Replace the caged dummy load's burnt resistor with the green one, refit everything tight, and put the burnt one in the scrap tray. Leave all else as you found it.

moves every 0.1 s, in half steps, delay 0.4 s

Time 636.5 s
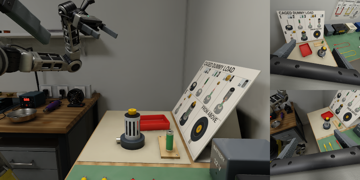C513 R449497327523552582597494477110e396520251 L473489430579550464456506411110e414518492

hold
B502500506
B505500520
B509500535
B511500541
R501500502 L499500502 B509500533
B505500516
R497500497 L499500497
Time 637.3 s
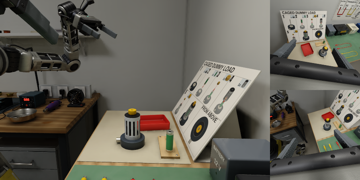C513 R452497331520552583598494481110e400520252 L472489434580550468459506409110e412518493

hold
hold
hold
hold
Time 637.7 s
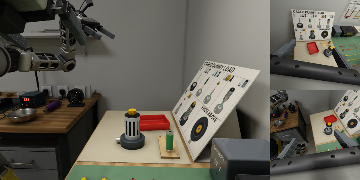C513 R459497339513552584599494489110e416520257 L470489444583550474467506406110e404518498

hold
R495490509503500503470 L506502500513508499460
R487478519506500507500 L515504499528516500460
R477464534510502512500 L529510498536520507460
R468450552512506519500 L540512496542522514480
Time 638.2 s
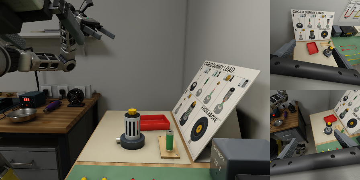C513 R459498338513552584599494488110e415520257 L471489443583550474467506406110e405518498

R465450570513512522500 L545514493545526517500
R469460582512518524500 L545516489549530518500
R482484587509524521500 L541516481551536519500
R495508588504530517500 L536514477552542520500e528434470
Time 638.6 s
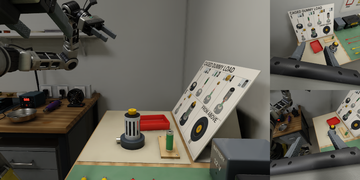C513 R455491344511548587599502487080e418519258 L475491443578558476455525414050e408516496

R507530584500532513500 L529514473552548521500e517418472
R514546578497534509500 L524514470552552521500e518422464
R523560570493536506500 L520518463552556521500e519430456
R529570564492536504500 L515518459549560523500e520430446
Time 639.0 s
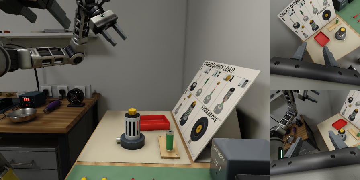C513 R450486363517544588594519473080e428514265 L485494439562576483431544443050e420507487

R534578558491534501500 L510518455546562526500e519432437
R537584550489532500500 L507522452545564529500e521440427
R538590540490530498500 L504528444539568532500e524452417
R540594530489528494500 L502536437534568534500e525464409
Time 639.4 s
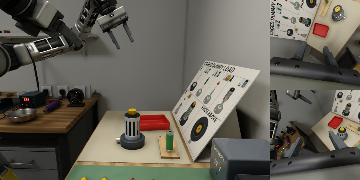C513 R453496380536549579583523449080e438509274 L490498432543590495410543495050e424490479

R543596516490522492500 L502546430527570536500e529486406
R544596502491516490500 L504556427519572535500e531506407
R542592479492508486500 L506566427508574529500e528520425
R539586459496498483500 L507572430500576523500e527534446
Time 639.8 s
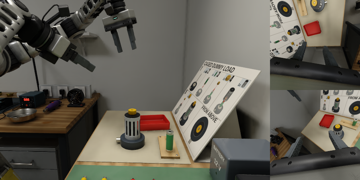C513 R461515390553554565568519429080e447510287 L491503420522597509415515550050e429477463

R534574442500488483500 L509578435491578518500e525546467
R528564431502482484500 L512582440484578513500e522552482
R521552437503480486500 L509580454482572508500e518548498
R519542454502482488500 L504572465486564503500
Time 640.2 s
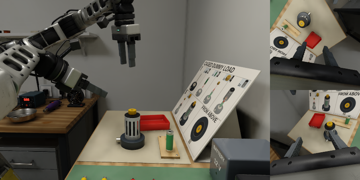C513 R471535389563553557563508423080e447520289 L492516405505599514454490588050e435477443

R525544486503488493500 L502552484493554502500
R529548513501494496500 L500532496497540501500
R524538522 L500516500498522499500
R515524516
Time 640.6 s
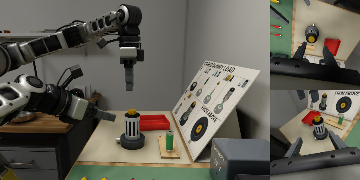C513 R477549375561545566573501431080e431526270 L494534393500600502510498599050e440488438

R507510509
hold
R500500500
hold
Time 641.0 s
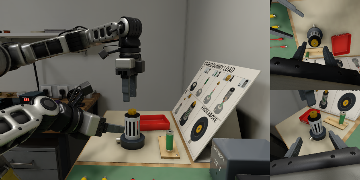C513 R482558377559542569576500435080e429530269 L494540391500600500535500594050e441492440

R502502501 L502502501500500500492
R508506507 L504510501
R518514515 L504520500
R533528527 L507530498
R542536537e523534543 L507538498
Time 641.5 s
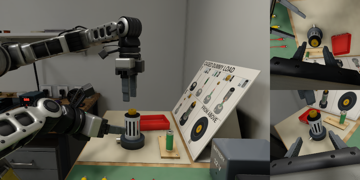C513 R482558378559542568576500435080e430532271 L494540391500600500534500594050e441492440

R541534539e520536544 L504536500500502500500
R535526537e514536542 L502528501
R529520532e512528537 L500522500
R523516525e510518529 L500520500
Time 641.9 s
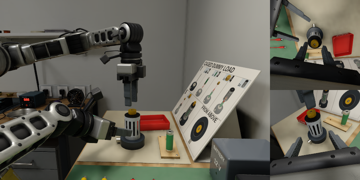C513 R488563382559542568576500435080e433534275 L496545391500600500534500594042e442495439

R518512520 L500512500
R513510516
R507504509
hold
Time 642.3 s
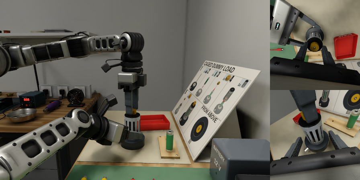C513 R495569390559542569576500435080e437542284 L496552391500600500535500594042e442498440

R500500500
R500500500500500500460 L500500500500500500460
R500500500500500500460 L500500500500500500460
R500500500500500500460 L500500500500500500473
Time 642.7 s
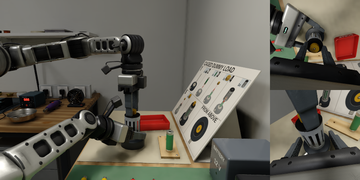C513 R498570393559542568576500435080e438543288 L496553391500600500535500594042e442499440

R500500500500500500490
R500500500500500500490
R500500500500500500490
hold
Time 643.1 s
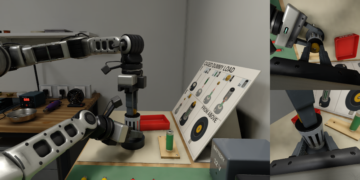C513 R498570393559542569576500435051e438543288 L496553391500600500535500594025e442499440

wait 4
L501500503500450500500
L501500503500400500500
L501500503500382500500
L501500503500380500500
L501500503500380500500
L501500503500382500500
L501500503500382500500
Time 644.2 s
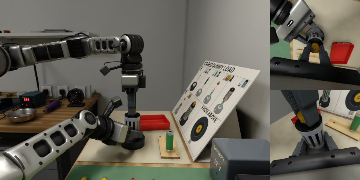C513 R498570393559542569576500435051e438543288 L496553391500600500500500600025e442498440

L501500503500380500500
L501500503500380500500e496486500
L499500504500382500500
L499500504500382500500
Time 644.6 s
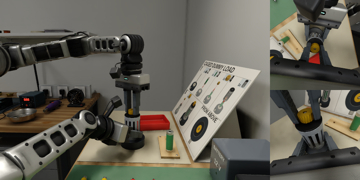C513 R498570393559542569576500435051e438543288 L496552391500600500421500562025e442497439

L499500502500380500500
L499500502502380501500
L499500502502382501500
L499500504500382500500
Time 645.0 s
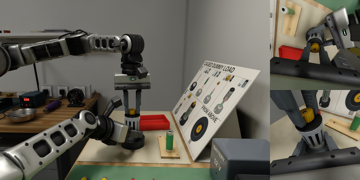C513 R498570393559542569576500435051e438543288 L496552391500600500403500477025e442495439

L497500503500382500500
L497500501502382501500
L497500501502380501500e496484492
L497500501500380500500
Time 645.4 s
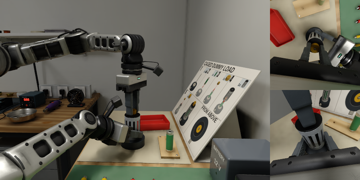C513 R498570393559542569576500435051e438543288 L496552391500600500458500409025e442494438

L497498501500382500500
L497498501502382501500
L497498501499382502500
L498498499500382500500
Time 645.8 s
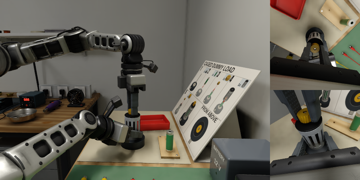C513 R498570393559542569576500435051e438543288 L496552391500600500545500411025e441492438

L498498499500390500514
L500498500500432500512
L500500500500484500500
L498502499500546500500
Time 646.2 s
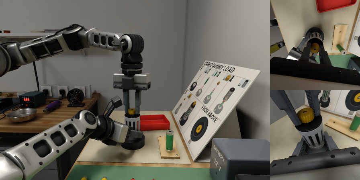C513 R498570393559542569576500435051e438543288 L496552391500600500598500479025e440489437

L500500500500594500500
L500500500502614501500
L500500500502618501500
L500500500500618500500
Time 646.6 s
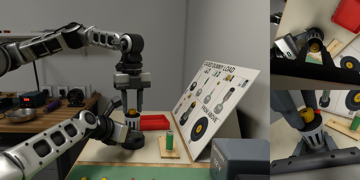C513 R498570393559542568576500435051e438543288 L496552391500600500596500529037e440488436

L500502500500618500500e501506503
L500500500500618500500
L500498500500616500500
L502500501500616500500
